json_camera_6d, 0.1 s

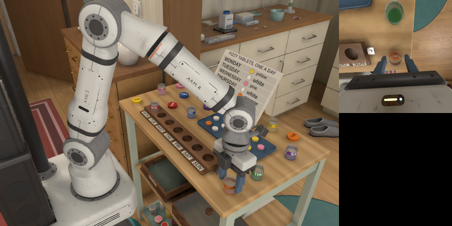R 169 191 788, 2 84 54, 55 44 -71, 51. Base. Camera 627, -2 -84 -54
{"arm": {"position": [0.169, 0.191, 0.788], "rotation": [0.838, -0.308, 0.451, 0.546, 0.444, -0.710], "gripper": 0.051}, "base": [0.000, 0.000, 0.000]}

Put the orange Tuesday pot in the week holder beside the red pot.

{"arm": {"position": [0.169, 0.191, 0.788], "rotation": [0.838, -0.309, 0.451, 0.546, 0.444, -0.710], "gripper": 0.030}, "base": [0.000, 0.000, 0.000]}
